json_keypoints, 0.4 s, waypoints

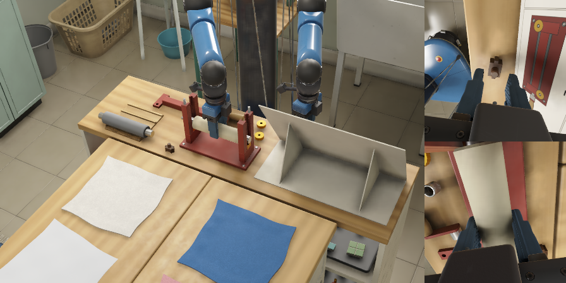R 601 -59 85, 0 0 -100, 93 -37 0, 43. L 544 218 59, 0 0 -100, 84 -54 0, 31. Base. Camera 1963 204 1342, -71 -15 -69, -14 99 -7
{"right": {"points": [601.5, -60.0, 205.3, 572.1, -47.7, 85.4, 630.6, -71.2, 85.3]}, "left": {"points": [543.3, 217.3, 179.3, 565.3, 204.0, 59.3, 521.9, 231.5, 59.3]}, "base": [0.0, 0.0, 0.000]}

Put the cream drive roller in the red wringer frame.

{"right": {"points": [600.7, -60.2, 201.3, 576.1, -49.3, 81.3, 626.6, -69.7, 81.4]}, "left": {"points": [543.5, 217.2, 178.8, 565.5, 203.8, 58.8, 522.1, 231.4, 58.8]}, "base": [0.2, -0.1, 0.000]}
